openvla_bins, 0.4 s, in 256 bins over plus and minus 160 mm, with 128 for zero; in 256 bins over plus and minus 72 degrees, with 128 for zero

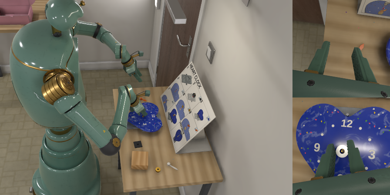R -13 78 1618, 41 47 78, 45 64 -62, 21. L -38 -118 1759, 48 61 63, 5 70 -72, 40. Base. Camera 1252, 7 -72 -69

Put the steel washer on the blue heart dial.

127 139 140 128 128 128 46 128 128 128 128 128 128 93 128 128 128
